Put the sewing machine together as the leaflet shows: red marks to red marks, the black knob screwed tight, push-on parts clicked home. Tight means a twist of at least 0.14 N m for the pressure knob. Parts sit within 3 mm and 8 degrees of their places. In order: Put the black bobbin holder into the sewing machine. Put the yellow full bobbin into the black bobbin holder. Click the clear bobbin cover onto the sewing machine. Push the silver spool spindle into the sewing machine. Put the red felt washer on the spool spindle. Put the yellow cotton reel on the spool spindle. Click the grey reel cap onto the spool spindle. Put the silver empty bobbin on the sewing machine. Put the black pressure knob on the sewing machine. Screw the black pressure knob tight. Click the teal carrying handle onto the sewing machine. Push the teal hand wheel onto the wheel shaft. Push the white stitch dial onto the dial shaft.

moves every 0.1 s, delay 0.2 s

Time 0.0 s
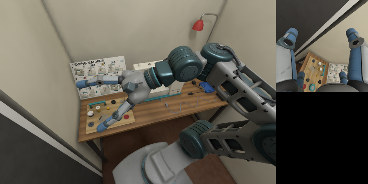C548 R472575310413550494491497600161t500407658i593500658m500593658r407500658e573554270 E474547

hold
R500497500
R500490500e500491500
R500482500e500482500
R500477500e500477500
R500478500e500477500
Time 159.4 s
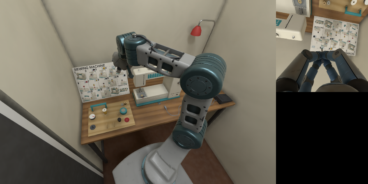C548 R475600394478579557411460520000t500492658i509500657m500511658r491500657e542550310 E474547

Rt501514492i477502485m502474483r519502488 B500500497
Rt501514492i477502485m502474483r519502488 B500500491
Rt501514492i477502485m502474483r519502488 B500500484
Rt501514492i477502485m502474483r519502488 B500500477
R501500501500500501500t501514492i477502485m502474483r519502488 B500500471
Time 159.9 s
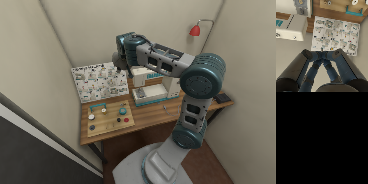C548 R475600394478579557411460520000t500492658i509500657m500511658r491500657e542550310 E474547

Rt501514492i477502485m502474483r519502488 B500500466
Rt501514492i477502485m502474483r519502488 B500500460
Rt501514492i477502485m502474483r519502488 B500500455
R501500500t501514492i477502485m502474483r519502489 B500500449
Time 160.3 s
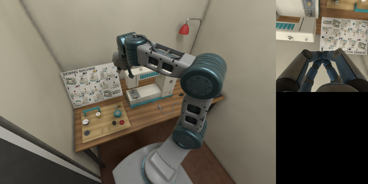C548 R475600394477579557411459521000t500492658i509500657m500511658r491500657e542550310 E474547

Rt501514492i477502485m503474483r519502489 B500500445
Rt501514492i476502485m503474483r519502489 B500500440
Rt501514492i477502484m503474483r519502488 B500500436
Rt501514492i477502484m503474483r519502488 B500500431
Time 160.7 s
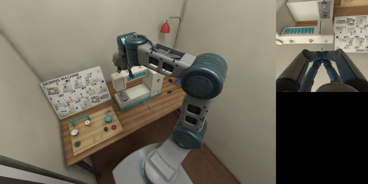C548 R475600394477579557411459520000t500492658i509500657m500511658r491500658e543549310 E474547

Rt501514492i476502484m503474482r519502488 B500500428
Rt501514492i477502484m503474482r519502488 B500500425
Rt501514492i477502484m503474482r519502488 B500500422
Rt501514492i477502484m503474482r519502488 B500500419
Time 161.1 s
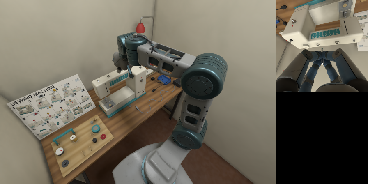C548 R475600394477579557411459520000t500492658i509500657m500511658r491500657e541549310 E474547

R501500500t501514492i476502484m503474482r519503488 B500500417
Rt501514492i476502484m503474482r519503488 B500500416
Rt501514492i476502484m503474482r519503488 B500500415
Rt501514492i476502484m503474482r518503488 B500500414
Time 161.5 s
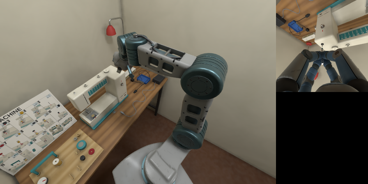C548 R476601394477579557411459520000t500492658i509500657m500511658r491500657e541549310 E474547

Rt501514492i476502484m503474482r518503488 B500500414
Rt501514492i476503484m503473482r518503488 B500500415
Rt501514492i476503484m503473482r518503489 B500500417
Rt501514492i476503484m503473482r518503489 B500500418
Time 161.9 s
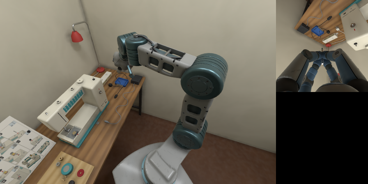C548 R476601394477579557411459520000t500492658i509500657m500511658r490500657e541549310 E474547

Rt501514492i476503484m503473482r518503489 B500500420
Rt501514492i476503484m503473482r518503489 B500500422
Rt501514492i476503484m503473482r518503489 B500500425
Rt501514492i476503484m503473482r518503489 B500500429
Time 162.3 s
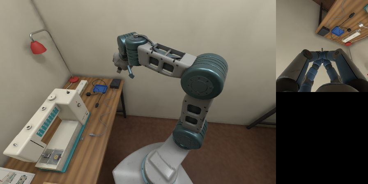C548 R476601394477579557411459520000t500492658i509500657m500511658r490500657e542549310 E474547

Rt501514492i476503484m503473482r518503489 B500500433
Rt501513492i476503484m503473482r518503489 B500500437
R499499500t501513492i476503484m503473482r518503489 B500500441
Rt501514492i476503484m503473481r518503489 B500500446
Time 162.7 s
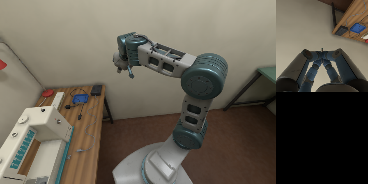C548 R476601394477579557411459520000t500492658i509500657m500511658r490500657e542549310 E474547

Rt501514493i476503485m503473482r518503490 B500500451
Rt501513493i476503484m503473482r518503490 B500500457
Rt501514492i476503484m503473481r518503489 B500500462
Rt501514492i476503484m503473482r518503489 B500500468
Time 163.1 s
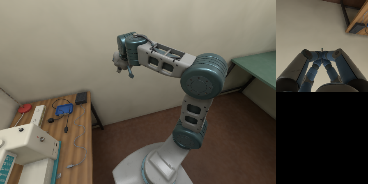C548 R475600394477579557411459520000t500492658i509500657m500511658r490500657e542549310 E474547

R499500499t501514492i476503484m503473482r518503489 B500500474
Rt501514492i476503484m503473481r518503489 B500500481
Rt501513492i476503484m503473481r518503489 B500500487
R499500500t501513492i476503484m503473481r518503489 B500500493
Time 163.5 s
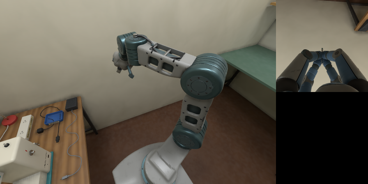C548 R475600394477579557411459520000t500492658i509500657m500511658r490500657e542549310 E474547

Rt501513492i476503484m503473481r518503489 B502500501
Rt501513493i476503484m503473482r518503489 B508500512
Rt501513493i476503484m503473482r518503490 B517500524
R498501501t501514492i475503483m503472480r519503488 B527501537
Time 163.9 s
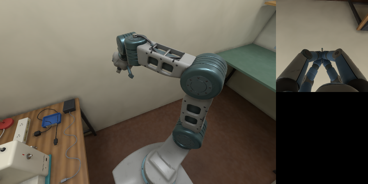C547 R475600394477579557411459520000t500492658i509500657m500511657r490500657e543550310 E474547

Rt501515492i475503483m503472480r519503488 B535502548
Rt501515492i475503483m503472480r519503488 B541502557
Rt501513493i476503484m503473482r518503490 B547503562
R499500500t501513493i476503484m503473482r517503490 B552503569
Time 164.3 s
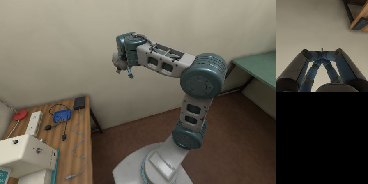C547 R475600394477579557411459520000t500492658i509500657m500511657r490500657e542550310 E474547

Rt501514491i474503482m503471480r519503488 B556504573
Rt501513493i476503484m503473482r518503490 B558504575
Rt501513493i476503484m503473482r518503490 B558504575
Rt501513493i476503484m503473482r518503490 B556504573
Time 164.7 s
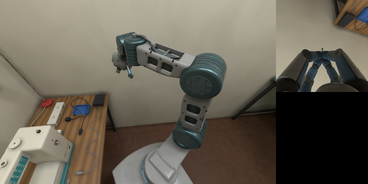C548 R475600394477579557411459520000t500492658i509500657m500510657r490500657e542550310 E474547

Rt501514492i476503483m503473481r518503489 B553504570
Rt501513493i476503484m503473482r518503489 B548503564
Rt501513493i476503484m503473482r518503489 B543503555
Rt501513492i476503484m503473481r518503489 B536502546
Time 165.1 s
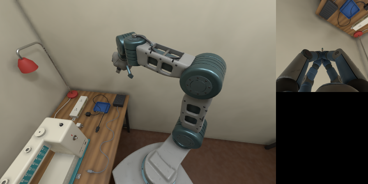C548 R475600394477579557411459521000t500492658i509500657m500510657r490500658e545550307 E474547

Rt501513492i476503484m503473481r518503489 B528502536
R502499499t501514492i475503483m503471480r519503488 B520501524
Rt501513493i476503484m503473481r518503489 B511501512
R502500500t501513493i476503484m503473481r518503489 B503501505
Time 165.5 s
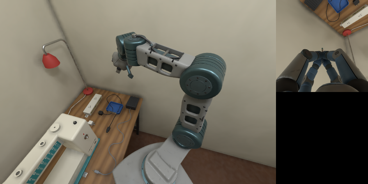C548 R475600394477579557411459521000t500492658i509500657m500510657r490500658e543550309 E474547

Rt501513493i476503484m503473481r517503489 B499501508
Rt501513493i476503484m503473481r517503489 B499501517
Rt501513493i476503484m503473481r518503489 B500501526
R499500500t501513493i476503484m503473482r518503490 B500501533
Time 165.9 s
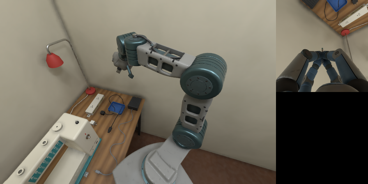C547 R475600394477579557411459521000t500492658i509500657m500510657r490500657e543550310 E474547

Rt501513493i476503484m503473481r517503490 B500501539
Rt501513493i476503484m503473482r518503490 B499501545
R499500500t501513493i476503484m503473481r518503489 B499501551
R499500499t501513493i476503484m503473481r518503489 B500501558
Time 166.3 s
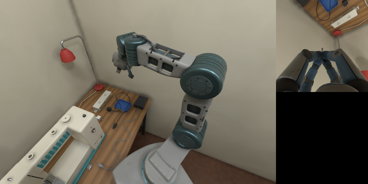C547 R475600394477579557411459520000t500492658i509500657m500510657r490500657e543550310 E474547

Rt501513493i476503484m503473481r518503489 B500501563
R499500500t501513493i476503484m503473481r518503489 B500501567
Rt501513493i476503484m503473481r518503490 B500501571
Rt501513493i476503484m503473481r518503490 B499501575
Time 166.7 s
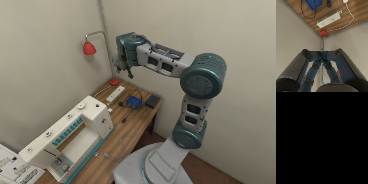C548 R475601394477579557411459521000t500492658i509500657m500510657r490500657e544549310 E474547

Rt501513493i476503484m503473481r518503489 B499501578
Rt501513493i476503484m503473481r518503489 B500501581
R499500500t501513493i476503484m503473481r518503489 B500501583
Rt501513493i476503484m503473481r518503489 B499501583
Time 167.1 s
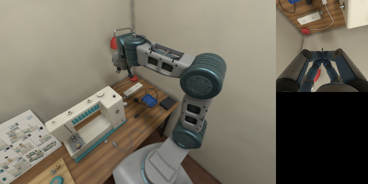C547 R475600394477579557411459520000t500492658i509500657m500510657r490500658e544550310 E474547

Rt501513493i476503484m503473481r518503489 B499501583
Rt501513493i476503484m503473481r518503489 B499501583
Rt501513493i476503484m503472481r518503489 B499501581
Rt501513493i476503484m503472481r518503489 B499501579
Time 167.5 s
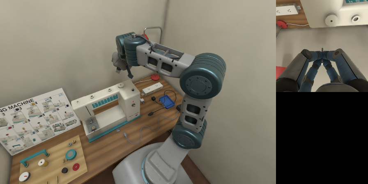C547 R474600394477579557411459520000t500492658i509500657m500510657r490500657e544550310 E474547

Rt501513493i476503484m503472481r518503489 B499501576
Rt501513493i476503484m503473481r518503489 B499501572
Rt501513493i476503484m503473481r518503489 B499501568
Rt501513493i476503483m503472481r518503489 B499501563
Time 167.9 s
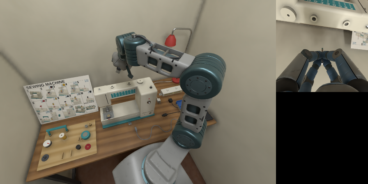C548 R474600394477579557411459521000t500492658i509500657m500510657r490500657e544550310 E474547

R501500500t501513493i476503483m503472481r518503489 B499502557
Rt501513493i476503484m503472481r518503490 B499502551
Rt501513493i476503484m503472481r518503489 B499502545
Rt501513493i476503484m503472481r518503489 B499502538
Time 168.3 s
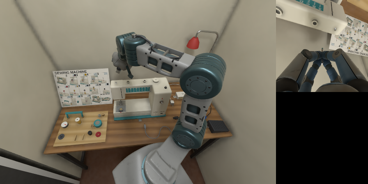C548 R475600394477579557411459521000t500492658i509500657m500510657r490500658e543549310 E474547

Rt501513493i476503484m503472481r518503489 B499502531
R501500500t501513493i476503484m503472481r518503489 B499502523
Rt501513493i476503484m503472481r518503489 B500502516
R501500501t501513493i476503484m503472481r518503489 B500502508
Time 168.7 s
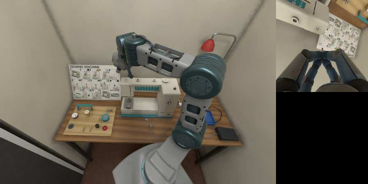C548 R475600394477579557411459521000t500492658i509500657m500510657r490500658e543549310 E474547

Rt501513493i476503484m503472481r518503489
R501499500t501513493i476503484m503472481r518503489
Rt501513493i476503484m503472481r518503489
Rt501513493i476503484m503472481r518503489
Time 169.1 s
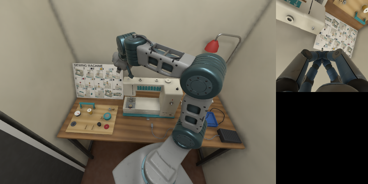C548 R475601394477579557411459521000t500492658i509500657m500510657r490500658e542550310 E474547

Rt501513493i476503484m503472481r518503489
Rt501513493i476503484m503472481r518503489
Rt501513493i476503484m503472481r518503489
Rt501513493i476503484m503472481r518503489
Rt501513493i476503484m503472481r518503489
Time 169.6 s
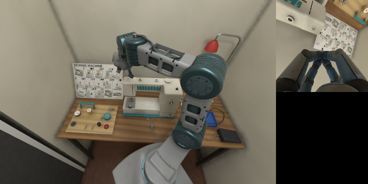C548 R475600394477579557411459520000t500492658i509500657m500510657r490500658e543549310 E474547

Rt501513493i476503484m503472481r518503489
R503497500t501513493i476503484m503472481r518503489 B500500500
R513488501497500502500t501513493i476503484m503472481r518503489
R526480502495500505500t501513493i476503484m503472481r518503489
R543477504495502506500t501514492i474503482m503471479r519503488
R555479503497504506500t501516491i472503480m503468477r522503486
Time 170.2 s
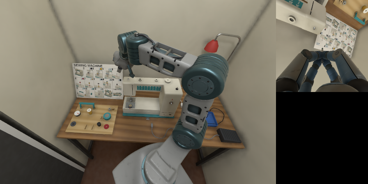C547 R479597394475580555412458522000t500492658i509500657m500510657r490500658e547549308 E474547

R561483502499507503500t501514492i474503482m503471479r519503488
R563490502499509499500t501513493i476503484m503472481r517503489
R563497502496510496500t501515492i473503481m503470478r521503487
R563502502492510494500t501517491i471503479m503467476r523503485
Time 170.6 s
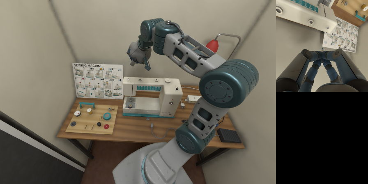C547 R498590395474580554416453528000t500492658i509500657m500510657r490500657e555548301 E474547

R561507502485508492500t501519489i468503476m503465473r526503482
R555512503478506491500t501519488i468503476m503466474r526503482
R546517504475503492500t501519488i468503476m503466474r526503482
R540519503475501493500t501518489i469503477m503466474r526503483e498513549
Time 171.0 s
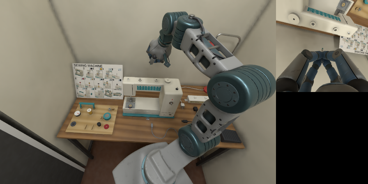C547 R525590396487587547417464544000t500492658i509500657m500510657r490500657e557548299 E474547

R536524502477501494500t501518489i469503477m503466474r526503483e500516547
R531530501479501496500t501518489i469503477m503466474r526503483e499517541
R520531502485500498500t501518489i468503477m503466474r526503483e501514528
R510529501492500498500t501518489i469503477m503466474r526503483e503507513
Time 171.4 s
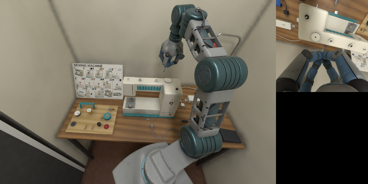C547 R543598395498599514417490554000t500492658i509500657m500510657r491500657e556553317 E474547

R504519500t501515491i472503481m503469478r522503486
R499508500t501513492i475503483m504472480r519503488
Rt501515491i472503480m503469478r522503486
Rt501513493i476503483m503472480r517503489
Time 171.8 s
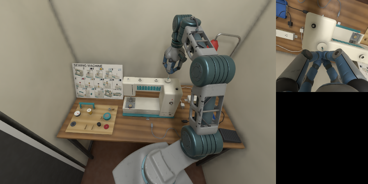C548 R549610395500600500417500555000t500492658i509500657m500510657r490500657e556556324 E474547

Rt501512494i476503484m504472481r517503490
R500502500t501513493i476503483m503472480r517503489
R501504500t501513493i476503484m503472481r517503490
R502504500t501513493i476503484m503472481r517503490
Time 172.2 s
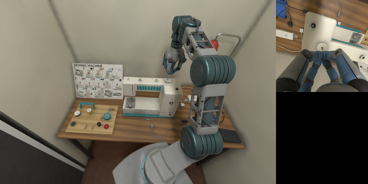C548 R549610395500600500417500555000t500492658i509500657m500510657r490500657e557556324 E474547

Rt501513493i476503484m503472481r517503490
Rt501513493i476503484m503472481r517503490
Rt501513493i476503484m503472481r517503490
Rt501513493i476503484m503472481r517503490
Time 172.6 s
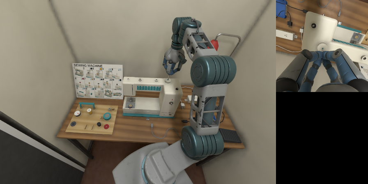C548 R550611395500600500417500555000t500492658i509500657m500510657r490500657e557556324 E474547

Rt501513493i476503484m503472481r517503490
Rt501513493i476503484m503472481r517503490
R499501500t501513493i476503484m503472481r517503490
R499503500t501513493i476503484m503472481r517503490
R500504500t501513493i476503484m503472481r517503490
R500502500t501513493i476503484m503472481r517503490
Rt501513493i476503484m503472481r517503490e496502501
Rt501513493i476503484m503472481r517503490
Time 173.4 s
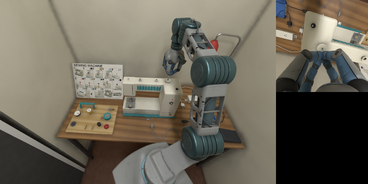C548 R549612395500600500417500555000t500492658i509500657m500510657r490500657e557557324 E474547

Rt501513493i476503484m503472481r517503490
Rt501513493i476503484m503472481r517503490
R500502500t501513493i476503484m503472481r517503490e496494498
R499506500t501513493i476503484m503472481r517503490e496494498
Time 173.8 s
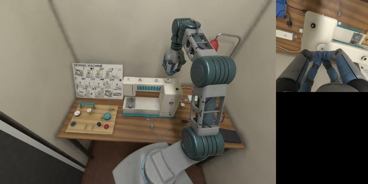C548 R549612395500600500417500555000t500492658i509500657m500510657r490500657e557557324 E474547

R499507500t501514492i475503483m503471479r519503489e497497498
R500506500t501513493i476503484m503472481r517503490e498499499
R500504500t501513493i476503484m503472481r517503490e499499499
R499506500t501515492i474503482m503469478r520503488e500499500
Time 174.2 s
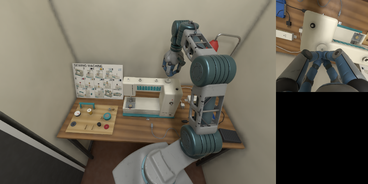C548 R549615395500600500417500555000t500492658i509500657m500510657r490500657e556555324 E474547

Rt501517490i471503479m503467475r523503485e500500500
Rt501519488i468503476m503465472r526503482
Rt501519488i469503476m503466474r526503483
Rt501519488i470503478m503466474r525503483
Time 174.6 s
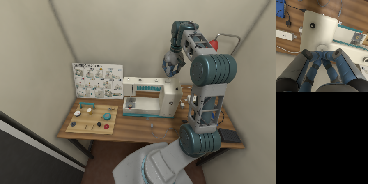C547 R549615395500600501417500555000t500492658i509500657m500510657r490500657e556555324 E474547

Rt501519489i470503478m503466474r525503483
Rt501519489i470503478m503466474r525503483
R500502501t501519489i470503478m503466474r525503483
R500500501t501519488i470503478m503466474r525503483
R500499500t501519488i470503478m503466474r525503483
R500498500t501519488i470503478m503466474r525503483
Rt501516491i473503482m503469478r521503487
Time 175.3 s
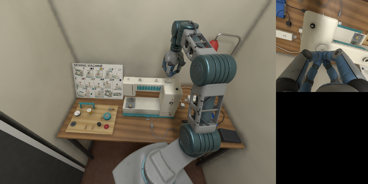C548 R549615395500600500417500555000t500492658i509500657m500510657r490500657e556555324 E474547

Rt501514492i476503483m504472480r518503489
Rt501516491i472503480m503469478r521503487
Rt501519488i469503476m503465472r525503483
Rt501519488i468503476m503465472r525503483
R500500500t501518489i470503477m503467475r524503484
Rt501509495i484501491m502483490r512501493
Rt500499500i501500500m500501500r499500500
Rt500497500i503500500m500502500r498500500
Rt500496500i504500500m500504500r496500500
Rt500487500i511500499m500511499r489500499
Rt500489500r490500500
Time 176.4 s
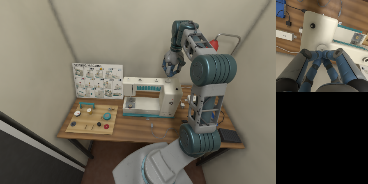C548 R549615395500600500417500555006t500489658i512500657m500513658r488500658e556555323 E474547

Rt500494499i506500500m500505500r494500500
Rr499500500
hold
Rm500499500
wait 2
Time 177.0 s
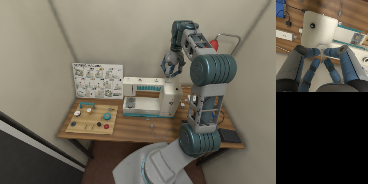C548 R549615395500600500417500555023t500479657i521500657m500521657r479500657e556555323 E474547

R500488500
R499474500
R497466501502500500500
R494466503505500501500
R486470506514500502500
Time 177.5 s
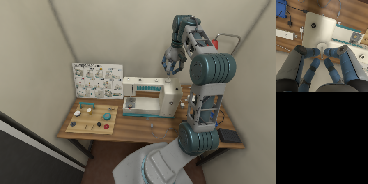C548 R549606395500600501417499555022t500479657i521500657m500521657r479500657e555554324 E474547

R476478510523499503500
R470487512529499505500
R466496515530499507500
R458506518528498509500
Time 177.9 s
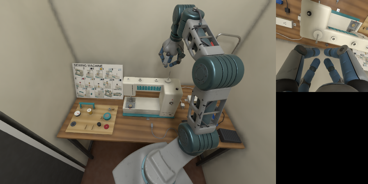C547 R542596399497597525417484553022t500479657i521500657m500521657r479500657e555551317 E474547

R451515522524497510500
R448523525515496510500
R448529525507496507500
R449535525502499502500
